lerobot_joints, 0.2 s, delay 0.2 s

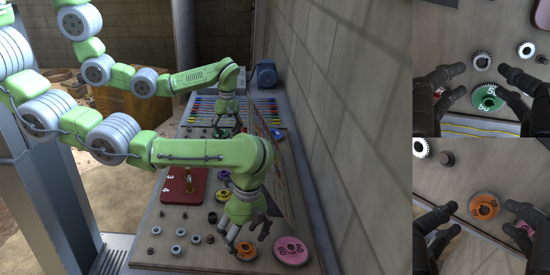R joints 10 35 29 34 138 122 93, 644 -297 73, -1 0 -100, 82 57 -1, 60, tips 18 -38 147, 18 38 147, -18 38 147, -18 -38 147. L joints 3 9 51 45 132 132 139, 576 220 69, 0 0 -100, -98 -17 0, 41, tips 18 29 146, 18 -28 147, -18 -28 147, -18 28 147. Torso joints 762. Base. Camera 625 -765 656, -11 84 -53, 99 11 -4
{"right_j1.pos": 10.0, "right_j2.pos": 35.0, "right_j3.pos": 29.3, "right_j4.pos": 33.7, "right_j5.pos": 138.1, "right_j6.pos": 121.9, "right_j7.pos": 92.9, "right_grip.pos": 47, "right_thumb_x.pos": 18.3, "right_thumb_y.pos": -38.0, "right_thumb_z.pos": 146.7, "right_index_x.pos": 18.4, "right_index_y.pos": 37.8, "right_index_z.pos": 146.7, "right_middle_x.pos": -18.4, "right_middle_y.pos": 37.7, "right_middle_z.pos": 146.8, "right_ring_x.pos": -18.4, "right_ring_y.pos": -37.9, "right_ring_z.pos": 146.8, "left_j1.pos": 2.8, "left_j2.pos": 8.5, "left_j3.pos": 51.3, "left_j4.pos": 45.1, "left_j5.pos": 131.7, "left_j6.pos": 132.4, "left_j7.pos": 138.7, "left_grip.pos": 33, "left_thumb_x.pos": 18.4, "left_thumb_y.pos": 28.8, "left_thumb_z.pos": 146.4, "left_index_x.pos": 18.4, "left_index_y.pos": -28.4, "left_index_z.pos": 146.6, "left_middle_x.pos": -18.4, "left_middle_y.pos": -28.5, "left_middle_z.pos": 146.7, "left_ring_x.pos": -18.4, "left_ring_y.pos": 28.5, "left_ring_z.pos": 146.7, "t1.pos": 762.3, "forward.pos": 0.0, "left.pos": 0.0, "turn_left.pos": 0.0}

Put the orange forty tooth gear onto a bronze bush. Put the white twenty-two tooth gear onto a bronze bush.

{"right_j1.pos": 10.0, "right_j2.pos": 36.9, "right_j3.pos": 26.7, "right_j4.pos": 33.3, "right_j5.pos": 139.8, "right_j6.pos": 119.2, "right_j7.pos": 94.9, "right_grip.pos": 48, "right_thumb_x.pos": 18.3, "right_thumb_y.pos": -37.9, "right_thumb_z.pos": 146.8, "right_index_x.pos": 18.4, "right_index_y.pos": 38.3, "right_index_z.pos": 146.7, "right_middle_x.pos": -18.4, "right_middle_y.pos": 38.0, "right_middle_z.pos": 146.8, "right_ring_x.pos": -18.4, "right_ring_y.pos": -38.4, "right_ring_z.pos": 146.8, "left_j1.pos": 2.8, "left_j2.pos": 8.6, "left_j3.pos": 51.3, "left_j4.pos": 45.1, "left_j5.pos": 131.7, "left_j6.pos": 132.5, "left_j7.pos": 138.7, "left_grip.pos": 33, "left_thumb_x.pos": 18.4, "left_thumb_y.pos": 29.5, "left_thumb_z.pos": 146.4, "left_index_x.pos": 18.4, "left_index_y.pos": -28.9, "left_index_z.pos": 146.5, "left_middle_x.pos": -18.4, "left_middle_y.pos": -28.0, "left_middle_z.pos": 146.9, "left_ring_x.pos": -18.4, "left_ring_y.pos": 28.0, "left_ring_z.pos": 146.9, "t1.pos": 762.3, "forward.pos": -0.1, "left.pos": -0.1, "turn_left.pos": 0.0}
